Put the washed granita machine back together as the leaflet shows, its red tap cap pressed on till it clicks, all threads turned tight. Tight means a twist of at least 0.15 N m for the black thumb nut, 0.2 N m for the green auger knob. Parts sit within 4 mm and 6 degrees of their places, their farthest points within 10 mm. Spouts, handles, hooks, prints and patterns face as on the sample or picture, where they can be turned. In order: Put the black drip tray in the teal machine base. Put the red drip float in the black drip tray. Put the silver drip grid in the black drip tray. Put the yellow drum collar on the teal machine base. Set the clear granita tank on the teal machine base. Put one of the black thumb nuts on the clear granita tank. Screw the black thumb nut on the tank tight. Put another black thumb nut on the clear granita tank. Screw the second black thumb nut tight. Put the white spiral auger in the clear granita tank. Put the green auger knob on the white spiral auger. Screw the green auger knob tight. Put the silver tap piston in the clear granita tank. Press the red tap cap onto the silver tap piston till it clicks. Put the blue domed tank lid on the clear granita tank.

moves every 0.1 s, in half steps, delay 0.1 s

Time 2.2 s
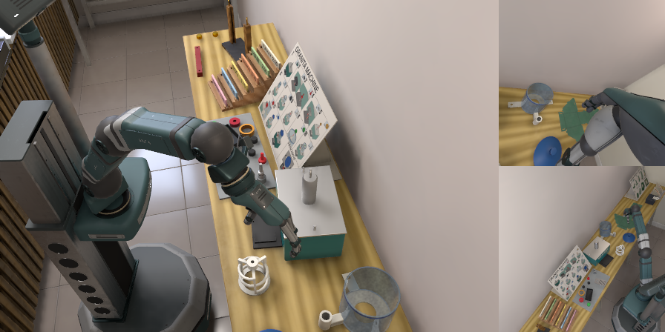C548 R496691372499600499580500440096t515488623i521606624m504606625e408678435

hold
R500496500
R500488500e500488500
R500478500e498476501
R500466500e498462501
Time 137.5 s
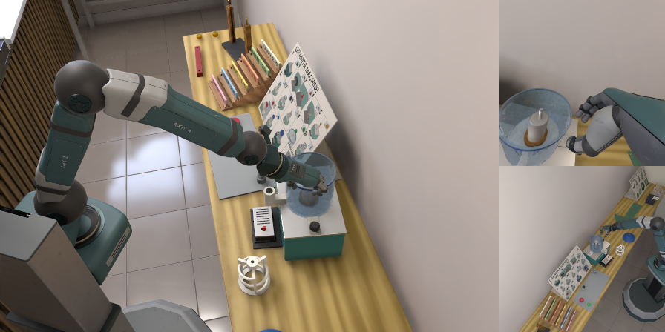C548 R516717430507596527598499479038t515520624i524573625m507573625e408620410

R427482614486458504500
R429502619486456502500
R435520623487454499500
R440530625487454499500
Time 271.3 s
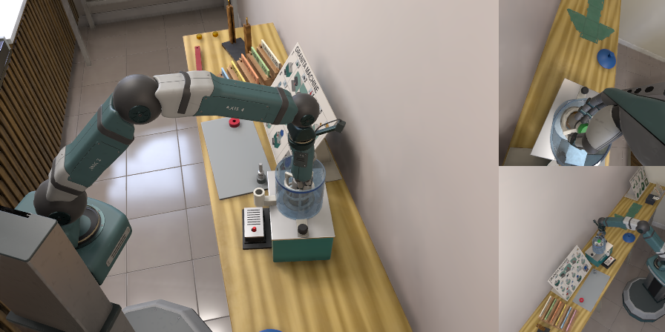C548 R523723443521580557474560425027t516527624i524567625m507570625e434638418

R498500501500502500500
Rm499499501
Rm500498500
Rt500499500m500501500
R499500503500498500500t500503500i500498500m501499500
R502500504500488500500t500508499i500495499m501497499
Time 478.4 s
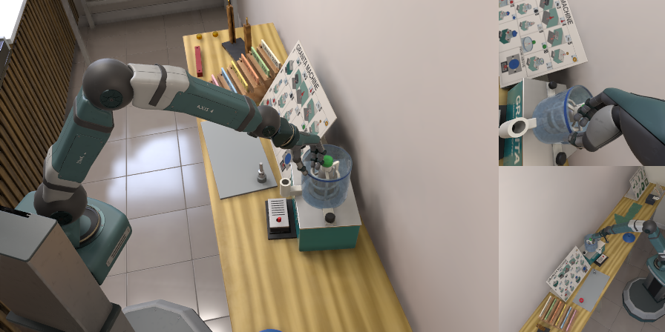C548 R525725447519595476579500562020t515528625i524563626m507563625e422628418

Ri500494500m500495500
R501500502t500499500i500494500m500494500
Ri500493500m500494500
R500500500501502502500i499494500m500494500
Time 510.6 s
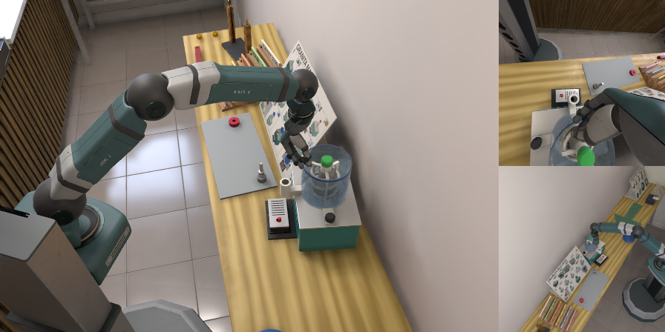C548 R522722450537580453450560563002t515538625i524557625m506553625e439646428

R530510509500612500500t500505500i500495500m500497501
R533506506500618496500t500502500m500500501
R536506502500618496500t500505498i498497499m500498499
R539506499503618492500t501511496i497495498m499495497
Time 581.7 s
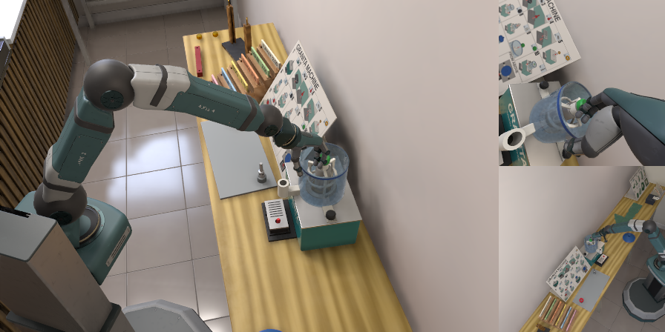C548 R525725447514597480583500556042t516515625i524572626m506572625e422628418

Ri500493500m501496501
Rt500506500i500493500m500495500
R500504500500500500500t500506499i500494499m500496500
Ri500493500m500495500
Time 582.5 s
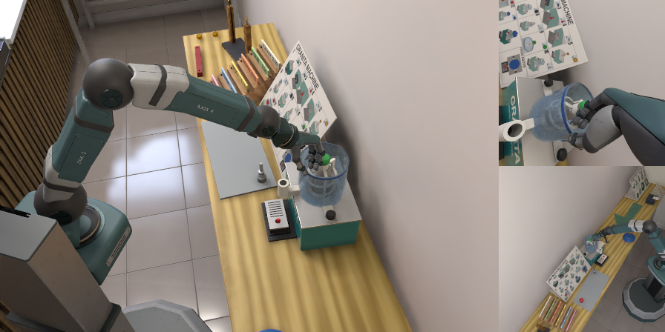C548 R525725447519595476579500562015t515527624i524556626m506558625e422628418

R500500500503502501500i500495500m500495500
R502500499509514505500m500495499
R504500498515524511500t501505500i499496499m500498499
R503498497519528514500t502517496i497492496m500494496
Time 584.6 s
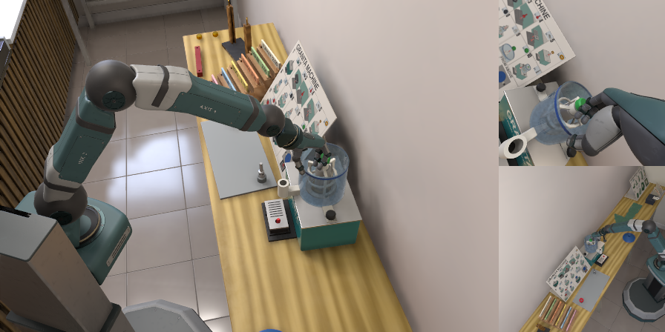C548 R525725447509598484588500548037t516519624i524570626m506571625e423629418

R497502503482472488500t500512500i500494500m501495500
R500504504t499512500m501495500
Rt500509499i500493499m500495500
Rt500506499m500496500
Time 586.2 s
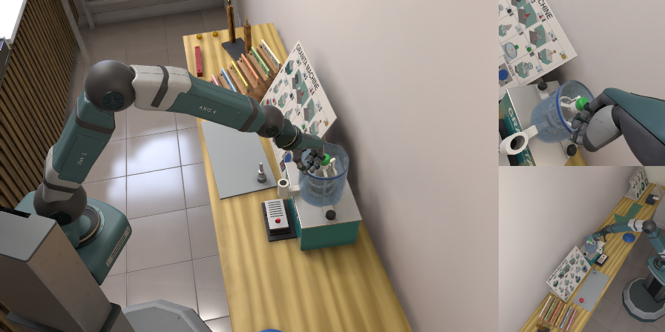C548 R524725446506599487590500544000t514533623i522544622m506547621e423629418

R507500501512518503500t506534484i498494498m499489494
Rt507527487m500491495
Rt507528486i498494497
R506504504500500500500
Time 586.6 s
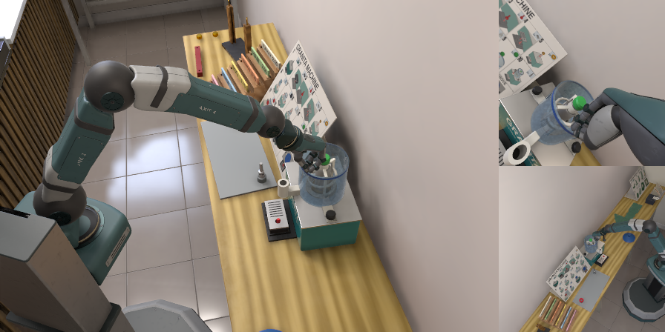C548 R524725447502600494594500534000t512540621i521542621m506546621e423629417

hold
Ri498493496
Rt504496503i503509504m501504504
Rt505511498i502504502m500501501
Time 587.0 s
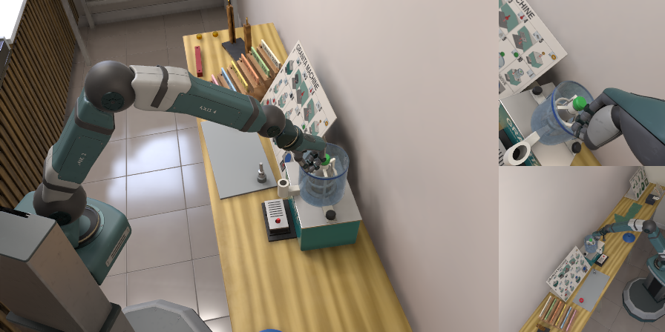C548 R524725447502600494594500534000t512539621i521541621m506546621e423629417

Rt505517495i500501500m500498499
R501506502t504510497i501504501m500503500
Rt503494500i502515502m501515502
Rt503482502i502525503m501522503
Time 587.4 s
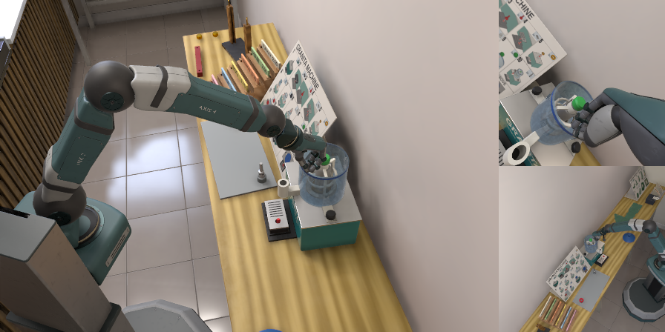C548 R524724446502600494594500534000t513539623i523548623m506550623e423629417

R503504503499498498500t503480501i501517501m500520501
R497504503489482494500t503480502i499515501m500513501
R495506504478466490500t503483501i499507500
R496502506471456484500t500496500
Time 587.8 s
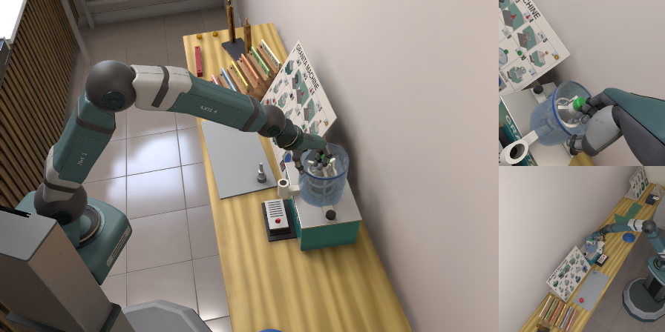C548 R525725447506599489591500541036t515520624i524569625m507572625e423629417

R496502506471458484500t499511500i500495500m500495500
R496504506482472488500t499510500i500495500
R498504505m500495500
R499504503498498501500t500506500i500494500m500496500
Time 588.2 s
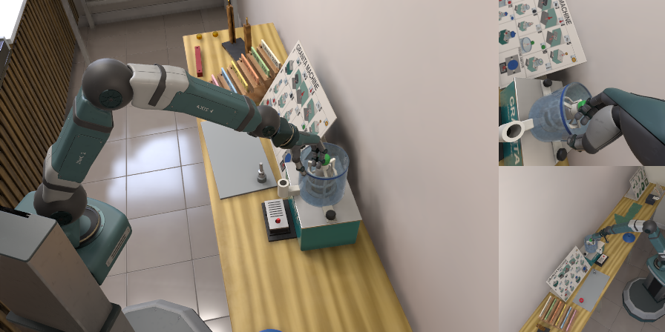C548 R524725447519595476579499562027t515525625i524567625m506567625e422628418

Rm500496500
Rt500505500i500495500m500496500
R500500500t500500499i500494500m500496500
Ri500494500m500496501
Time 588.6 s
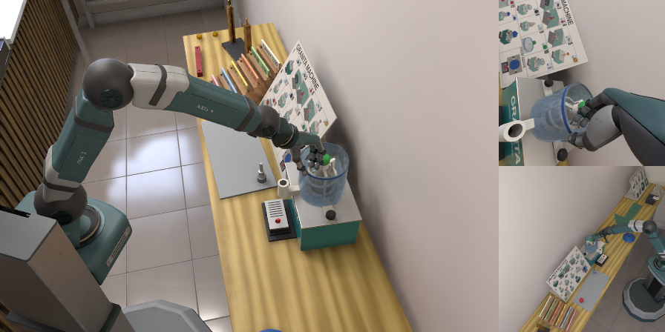C548 R524725447519595476579500562019t515528625i524561626m506562625e422628418

Rt500499500i500494500m500496500
Ri500494500m500495500
R500500500500502500500i500494499m500494499
R502500499509512505500i500495500m500495500
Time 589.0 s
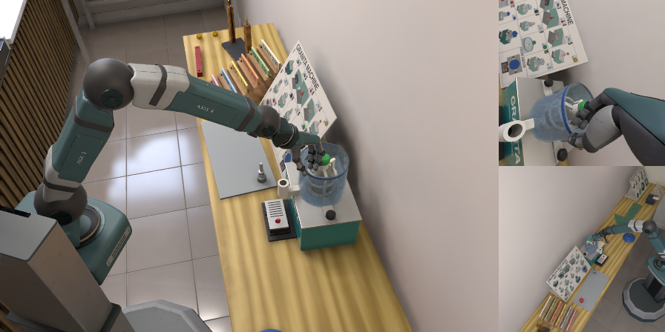C548 R524725447519595476579500562015t515526625i524554626m506557625e422628418

R504498498515522511500m500495500
R503498497518528512500t500504499i500499500m501500500
R503498497520530511500t501515497i498494498m500496498
R503500497519530509500t503527492i497489495m499491495
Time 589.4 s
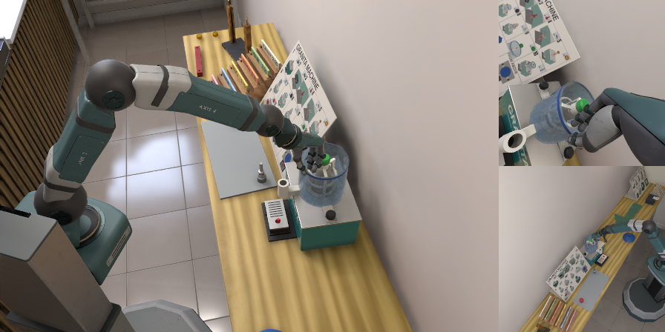C548 R525725447509598484587500549009t514527625i523549625m506553625e423629418

R504498498518528507500t505538484i496486492m498485491
R504498500512518503500t506538482i496488493m499487492
Rt507538482i496489494m499488493
Rt508535484i499497499
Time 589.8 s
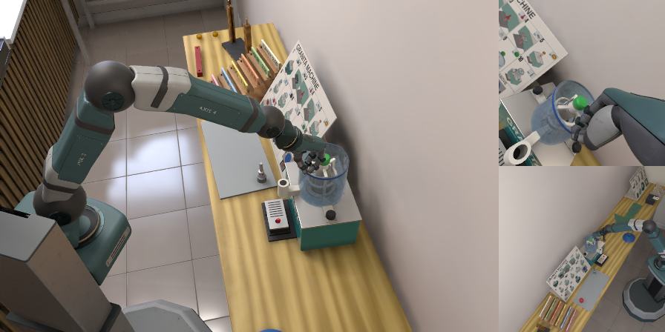C548 R524725447502600494594500534000t511536623i520538620m506547622e423629417

Rt507526488i498496498m499490495
R505506502500500500500t507527487i498494497m499489494
Rt508528486m499488493
R505506502t508529485
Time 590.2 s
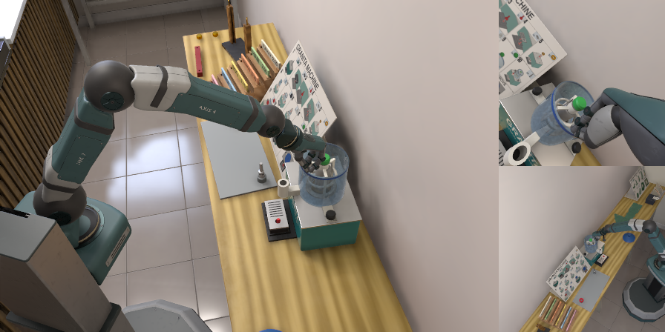C548 R524725447502600494594500534000t511539622i521539621m506547623e423629417

Rt508530484i497492495m498487492
Ri497491495
hold
R503502501500500500500i497492495
hold
Rt509529484i498493496m498488492
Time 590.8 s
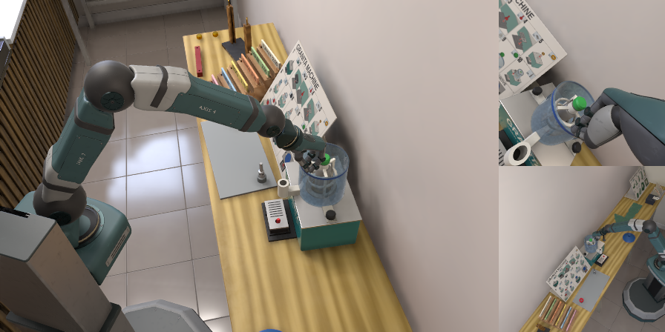C548 R524724447502600494594500533000t511540622i521539621m506547623e423629417

Rt509528484i499494496
Rm498489493
Rt509527484m497489493
Rt508520488i502498498m497495495
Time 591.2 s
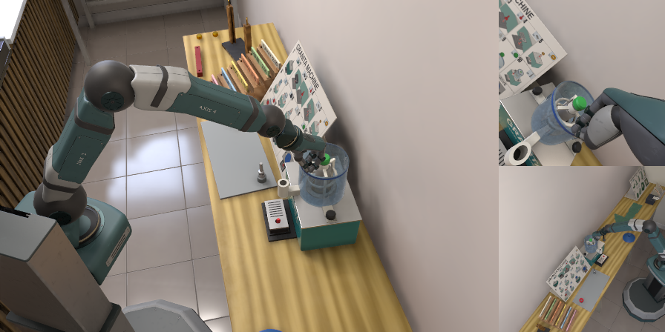C548 R524725447502600494594500533000t511540621i520539621m507548623e423629417

R503500501t506501497i505512504m498510501
R503498501t504481501i507533506m499524504
Rt504475503i506535506m501527505
R503500503491486495500t502476504
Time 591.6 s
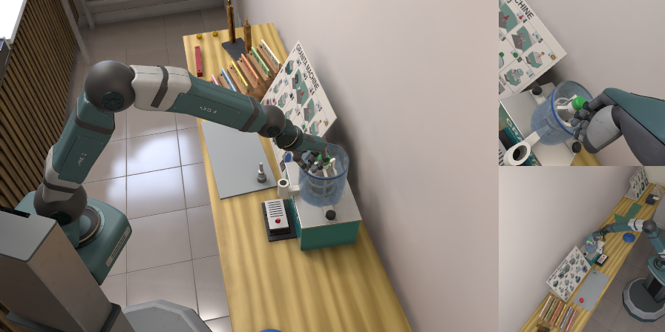C548 R524724447502600494594500533024t515527622i527564626m505567626e423629417

R501504502478468490500t500489502i499511500m500509500
R499504503472458486500t500499501i499503499m501502499
R498504505471456482500t500508500i498497499m501496499
R498504505479468487500i499492499m501495499
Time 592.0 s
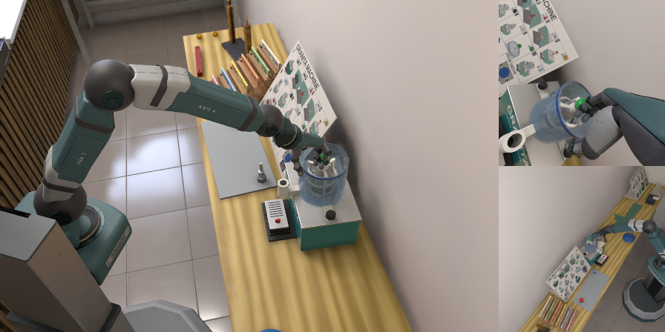C548 R525725447515597479583499556040t515518624i526572626m505574626e422628418

R497506503489484494500t500505500i499494500m501496500
Ri499494500m501496500
Rt500502500i499495500m501496500
Ri499494500m500496501
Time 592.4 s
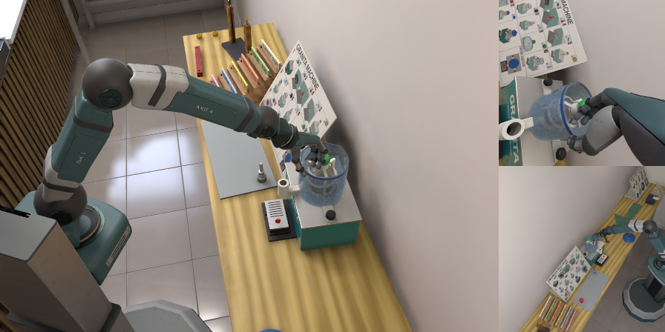C548 R525725447520595476579500562028t515523624i525564626m506567625e422628418

Rt500498501i499494500m500495500
Ri499494500m500495500
Ri500494500m500494500
Rt500499500i500494500m500495500
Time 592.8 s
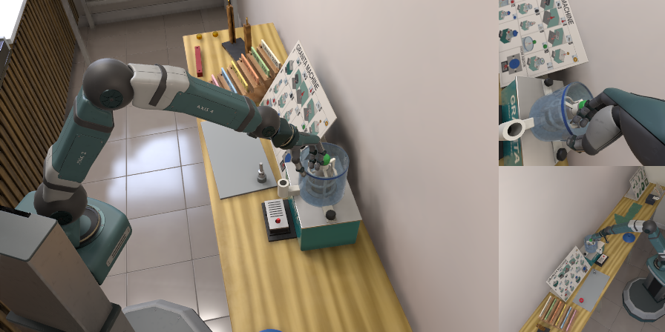C548 R525725447519595476578500562023t515521625i524557626m506561625e422628418

Ri500494500m500495500
R502500499506508504500i500495500m500494500
R504498498513520510500m500495500
R503498497518528512500i500498499m500494500
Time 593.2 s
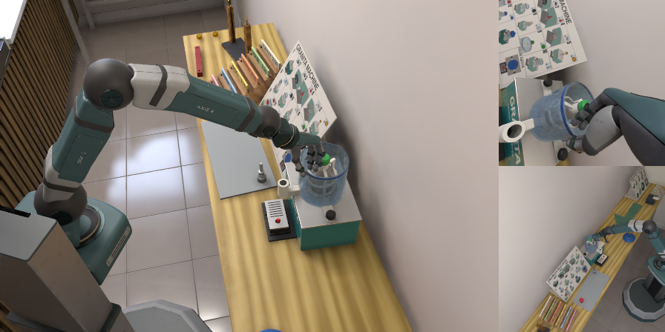C548 R525725447517596478581500559018t515521624i524552626m506556626e422628418

R503498497520530511500t500508499i499496498m500497498
R501500497520530511500t500504500i500500499m500498500
R503500497519530509500t500508500i500501500m500499500
R503500497513522505500t500506501
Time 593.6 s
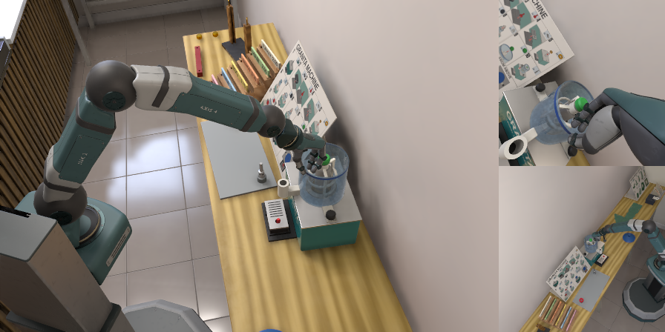C548 R525725447505599489591500540010t515526624i523549624m506552625e423629418

R501500497507510501500t500504500
R500500500t502517495i498494497m500493496
Rt503530488i496487494m499487492
R503500501t505538482i495484492m498484490
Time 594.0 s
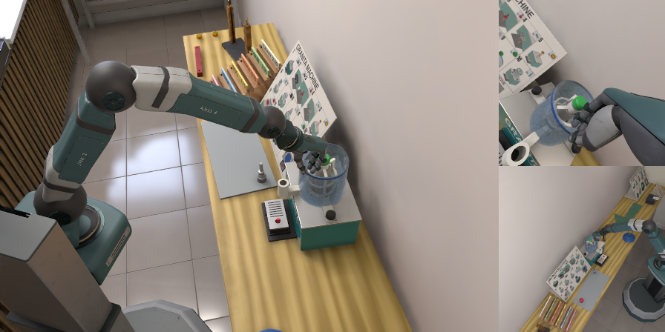C548 R524725446502600494594500534003t515530624i523547624m506548624e423629417

Rt505535483i497489494m498488492
Rt506535484i498493497m499485491
Rt506533486i499498500m498485492
Rt505525491i499497499m498489494
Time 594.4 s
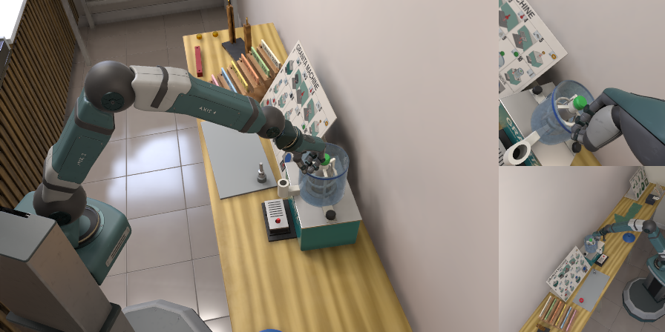C548 R524725447502600494594500534000t513533623i520538620m506547623e423629417

Rt503510497i500498499m500496497
R504504498t502494501i502508501m501511501
Rt502482502i503524503m501520502
Rt502480502i503528504m501521502
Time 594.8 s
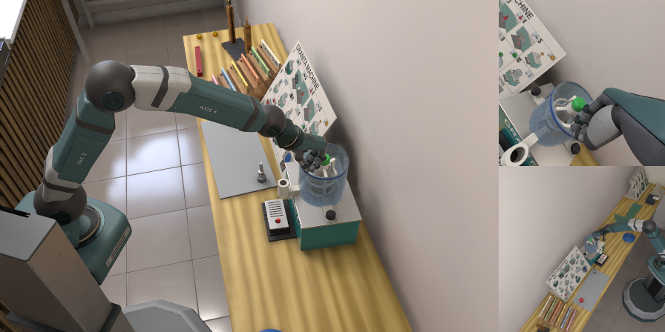C548 R525724447503600494594500534000t512536623i522543622m507549623e423629417

R498506501490486498500t503479502i503524503m499520502
R495504504479470492500i500514501
R496500506472458486500t501500500
R496500506471456482500t500511500i499499500m500497500
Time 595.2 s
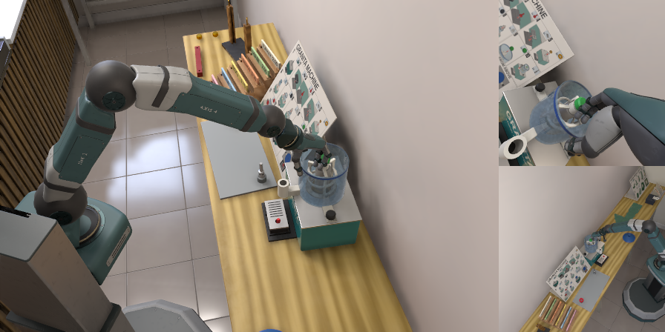C548 R525725447510598483587500550042t516515625i524570625m506573626e423629418

R497502503479468485500i500496501m500494500
R497504503i500496500
R499504503497496499500t500506500i500495500m500495500
Rt500505500i500494500m500495500
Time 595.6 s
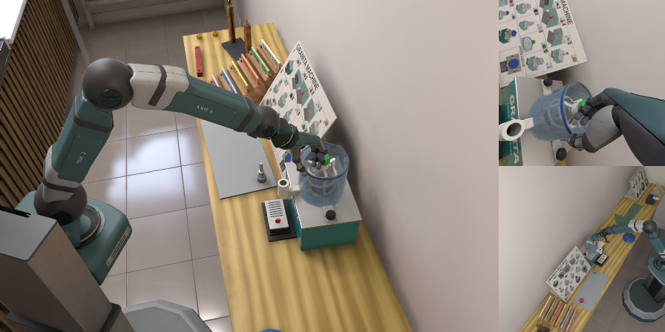C548 R525725447520595476579499562025t515526625i524566625m506566625e422628418

Rt500505500i500495500m500495500
Rt500500499i500494500m500495500
Ri500494500m500495500
Ri500494500m500495500
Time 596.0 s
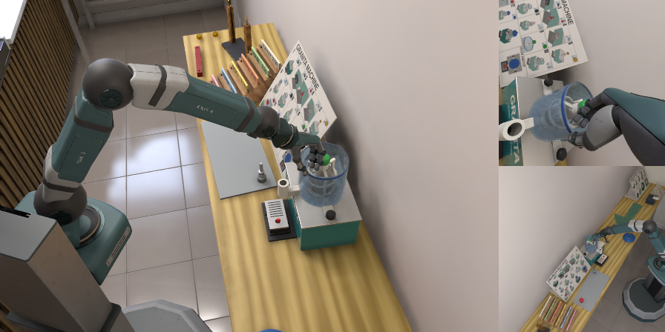C548 R525725447519595476578500562018t515528625i524560626m506561626e422628418

Ri500494500m500495500
Ri500494500m500494500
R500500500506508504500i500494500m500494500
R502500499513520510500t500501500i500498499m500499499
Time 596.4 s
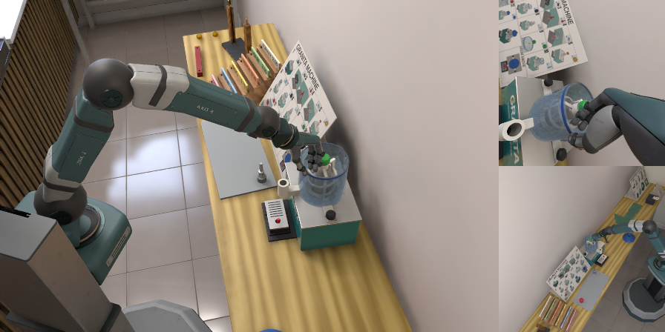C548 R525725447519595476579500562012t515527624i524554626m506554626e422628418

R503498497519528514500t501512498i498495497m500496497
R503498497520530511500t502525492i497489494m499492494
R503498497519530509500t504536485i496485491m499486491
R506498498519530509500t505534484
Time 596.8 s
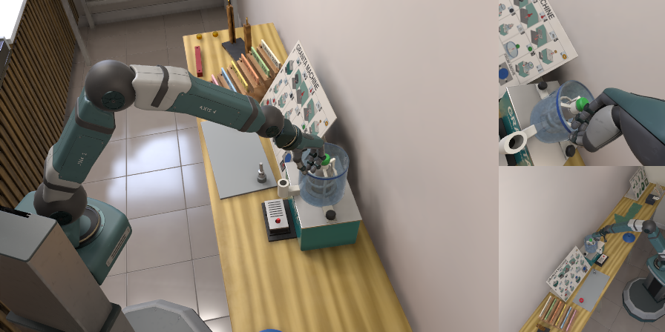C548 R524725446507599486589500545000t514532623i522544622m505548622e423629418

R509498501514522507500t506533484i497491496m499489494
Rt506527487i499494498
R504504500502502499500t507527487
hold
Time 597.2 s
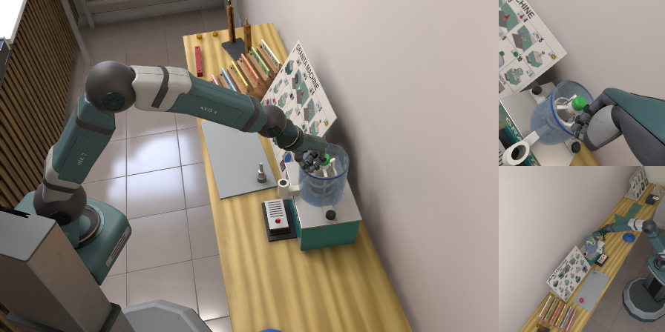C548 R524725446502600493594500534000t512538621i521540621m506546621e423629417

Rt507528486
Ri498493495
hold
Ri498493496m498490494
hold
R503502501500500500500
Rt507527486i498494496
Rt508526486m498491494
Rt507526486i499495496
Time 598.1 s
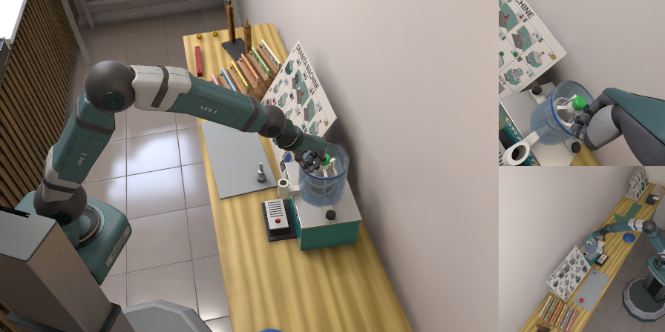C548 R524725446502600494594500534000t512539621i521540621m506546622e423629417

Rt507525486m498492495
Rt506525486m497492495
R500500500t506516491i504502500m497500498
Rt504497499i506516505m499515503
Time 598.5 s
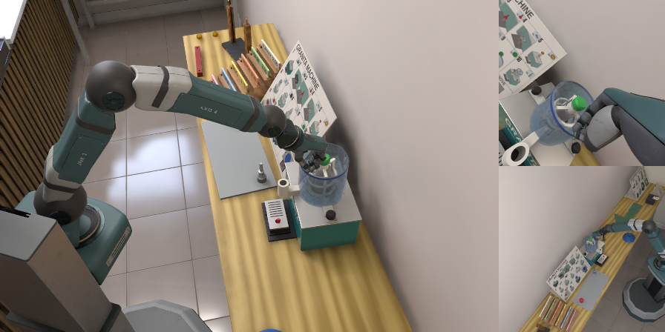C548 R525725447502600494594500534000t511538621i519541620m507546621e423629417

R500498500t503481503i507533507m500525505
R503498501499498498500t503478503i505532505m500523504
R500500504490484496500t501480503m500518502
R497502503478466490500t500492501i500508499
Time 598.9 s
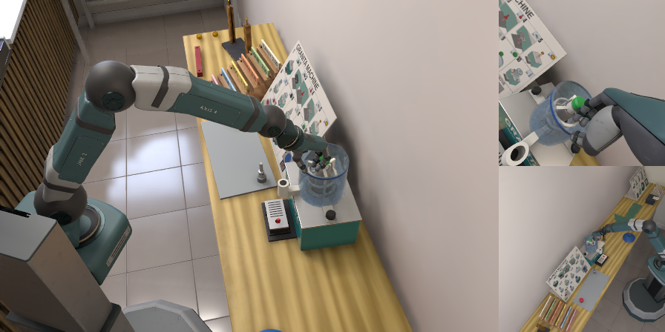C548 R525725447502600493594500534027t514525623i526568627m507567626e423629417

R496504506471456484500t500498501m500504501
R496504506471458482500t500508501i499495500m500496500
R497504503480472489500t501506501
R499506503m501495499
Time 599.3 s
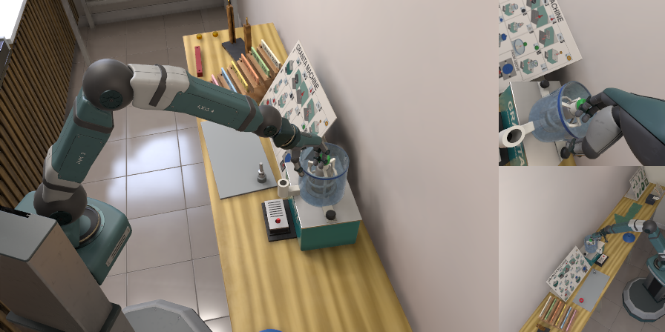C548 R525724446518596477580499560037t514520624i525572626m505573626e421628418

Rt500503500i499494500m501495500
R501502502500500500500t500504500i499494500m501496500
Ri499493500m500496501
Rt501504500i499493500m500495500
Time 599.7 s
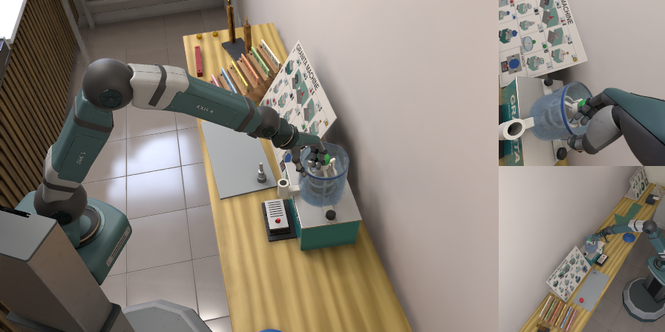C548 R525725447519595476579500562027t515524624i524565626m506567625e422628418

Rt500504500i500493500m500494500
R500500500t500505500i500493499m500494499
Rt500505500i500493499m500494499
Rt500499500i500501500m500506500
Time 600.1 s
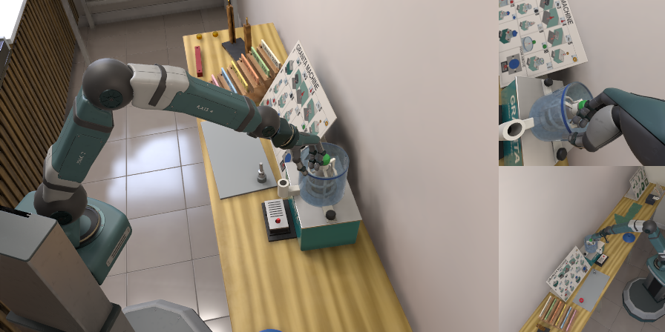C548 R524725447519595476579500562015t515529625i524556626m506560625e422628418

Rt500490500i500516500m500514500
Rt500488499i500516500
Rt500491500i500515500m500509500
Rt500498500m500507501
